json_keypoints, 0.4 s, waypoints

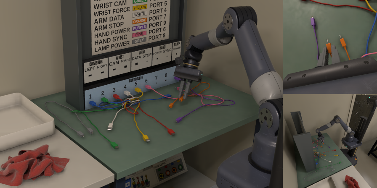R 566 -69 57, -16 42 -89, 93 36 0, 12. Base. Camera -599 1120 795, 71 -58 -40, -63 -78 2
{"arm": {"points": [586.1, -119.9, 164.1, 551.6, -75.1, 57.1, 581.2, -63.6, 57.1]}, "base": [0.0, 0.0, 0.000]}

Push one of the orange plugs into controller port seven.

{"arm": {"points": [599.7, -129.5, 165.3, 588.9, -75.4, 58.3, 608.9, -75.3, 58.2]}}
